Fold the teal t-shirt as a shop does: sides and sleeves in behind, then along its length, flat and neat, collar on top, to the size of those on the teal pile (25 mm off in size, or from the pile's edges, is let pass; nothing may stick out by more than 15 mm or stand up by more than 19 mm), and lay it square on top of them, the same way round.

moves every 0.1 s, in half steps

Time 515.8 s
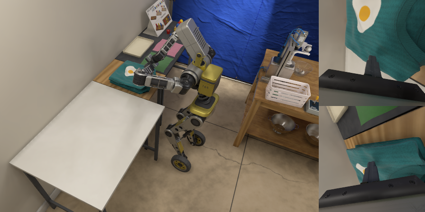C547 R478820669441575529568566467000e557744697 L458820622441575529568566467000e476747543

R501532499 L500532500
R500530500 L500532500
R500528500 L500528500
R500522500 L500522500
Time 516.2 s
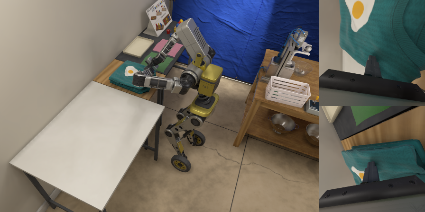C547 R478826668441575529568566467000e555748696 L458827622441575529568566467000e475751544

R500512500 L500512500
R500502500 L500502500
R500484500 L500484500
R500466500 L500466500
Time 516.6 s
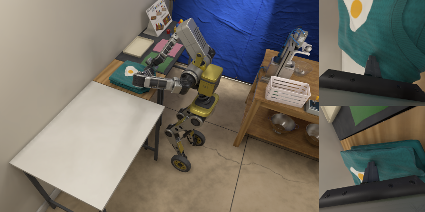C547 R478826668441575529568566467000e555748696 L458827622441575529568566467000e475751544

R500456500 L500454500
R504458498 L506456500e508470491
R522472494500500497500 L525470499498498496500e507474501
R543484486497500494500e517476505 L548484498497500494500e505482510
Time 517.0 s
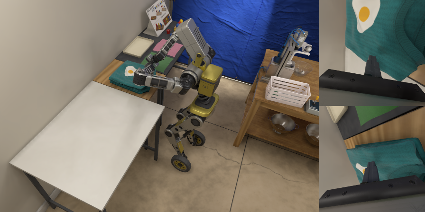C547 R480819668441576529568565467000e558744697 L460819621442576528568565467000e476746543

R555492483497500494500 L559492498497500494500e502486516
R552494483497500494500 L559494498497500494500
R532498489498500496500 L538498497
R511498494
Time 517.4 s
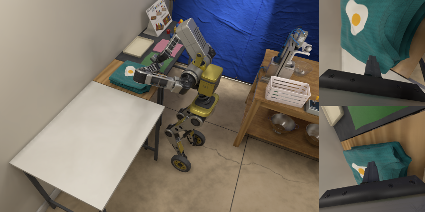C547 R490817665444578526571562466000e562740699 L471817621445579528571562465000e477744545

hold
hold
R499508499 L499508501
R500518497 L500518500
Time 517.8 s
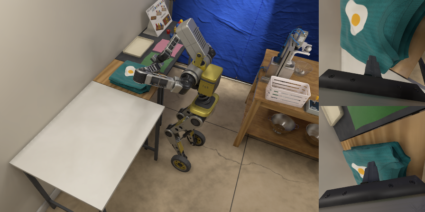C547 R490818665444579526571562466000e562740699 L471818621445579528571562466000e477744545

R500526497 L500528500
R499530499 L500532500
R499532499 L499534501
R500532500 L499534501
